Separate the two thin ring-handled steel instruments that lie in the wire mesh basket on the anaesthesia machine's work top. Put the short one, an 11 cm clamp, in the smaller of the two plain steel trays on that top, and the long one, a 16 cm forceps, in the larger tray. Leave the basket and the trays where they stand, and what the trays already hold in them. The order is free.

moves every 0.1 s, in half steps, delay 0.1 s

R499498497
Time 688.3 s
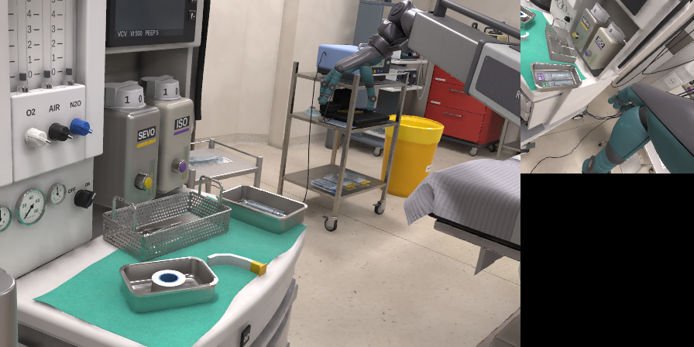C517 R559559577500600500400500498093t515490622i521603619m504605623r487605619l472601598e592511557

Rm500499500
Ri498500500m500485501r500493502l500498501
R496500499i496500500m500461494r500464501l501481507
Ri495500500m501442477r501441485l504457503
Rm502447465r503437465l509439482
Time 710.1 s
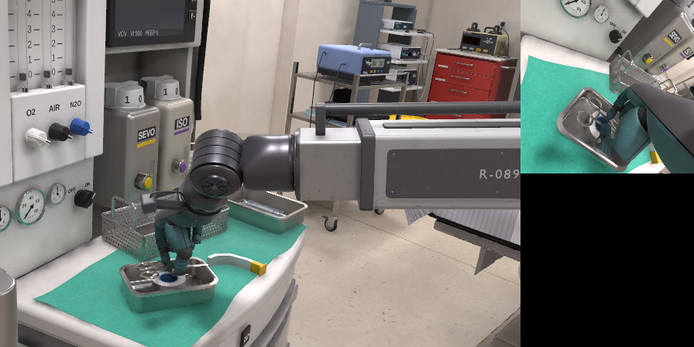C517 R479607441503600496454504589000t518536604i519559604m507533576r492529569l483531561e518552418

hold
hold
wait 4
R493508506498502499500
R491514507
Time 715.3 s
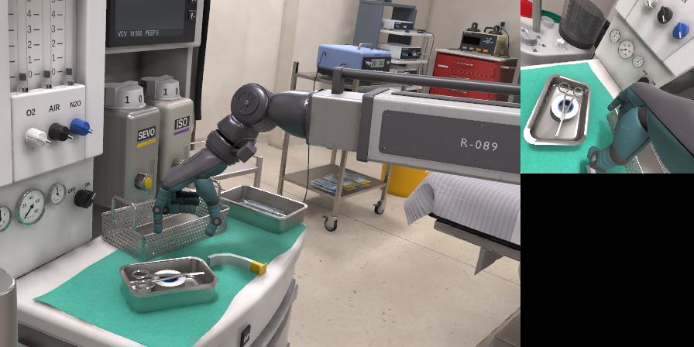C517 R480597463505600495401505490043t515505621i515590621m506536587r491531578l481532570e525544463

R481498538498462506500
R480500540496464505500
R480500540496464505500
R478500541495464507500
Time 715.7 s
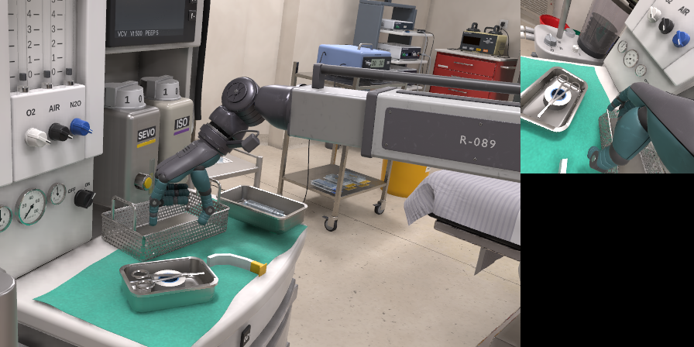C517 R476597470503600494406501465043t515505621i515590621m506536587r491531578l481532570e520545474

R478498541495466507500
R478498539496468505500
R480500535494470504500
R483500528495476502500
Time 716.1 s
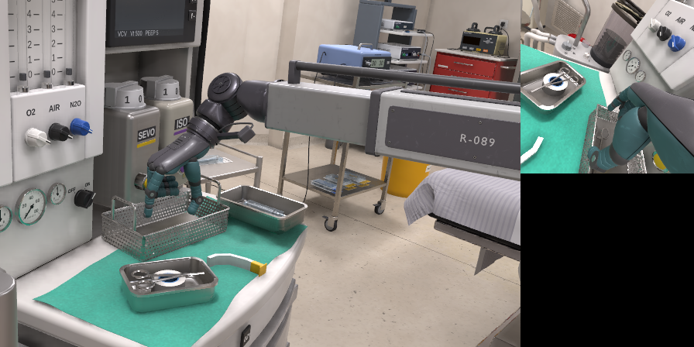C517 R472597479500600491419495442043t515505621i515590621m506536587r491531578l481532570e512546488

R488500521497484503500
R494500510497492501500
hold
R498500499
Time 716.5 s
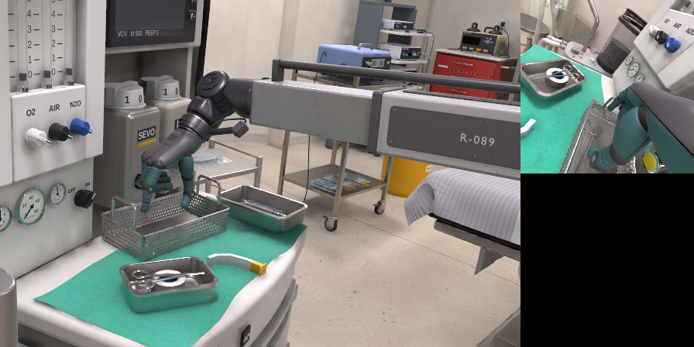C517 R469597484499599488427491432043t515505621i515590621m506536587r491531578l481532570e507547497

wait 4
R499500497
hold
hold
hold
R500518500499500497500
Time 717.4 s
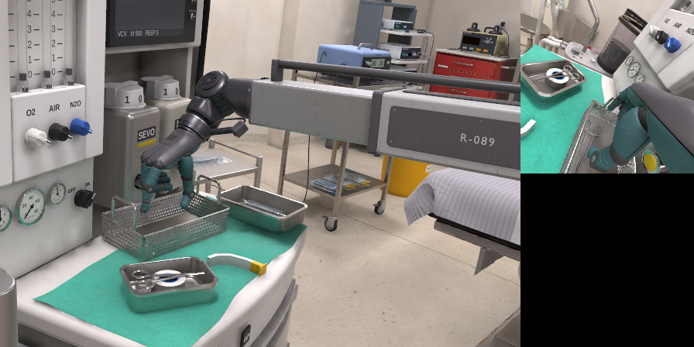C517 R469597483500599488427491432043t515505621i515590621m506536587r491531578l481532570e506547496

R500536500496500494500
R500554500492500493500
R503562499492500493500
R503554497493500495500
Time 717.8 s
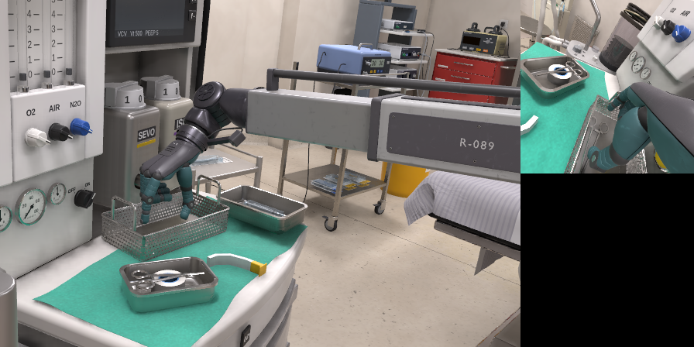C517 R470604483503599484427492432043t515505621i515590621m506536587r491531578l481532570e505554498

R501538496498500499500
R497520501508500507500
R491506507518500515500
R487500510521500519500
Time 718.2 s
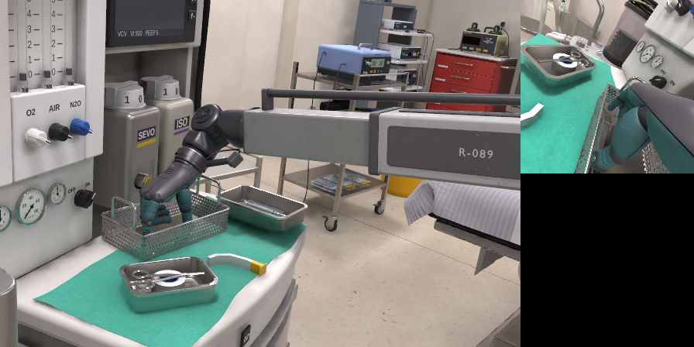C517 R470612483503599484427491432043t516505621i515590621m506536587r491531578l481532570e505561498

R487502510521500519500t498499500
R487500510521500519500
R486500509521500519500
R484500509521500519500
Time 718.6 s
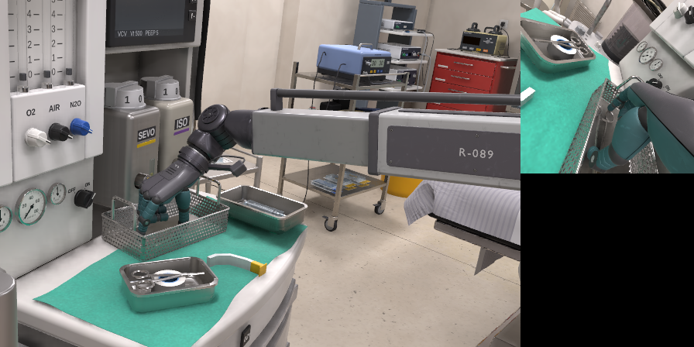C517 R467612486487599501428492431044t515505621i515590621m506536587r491531578l481532570e510560493

R484500507521500519500t498500500
R484500507520500521500t500501500
R485500505519500518500
R491500501513500511500t501500500
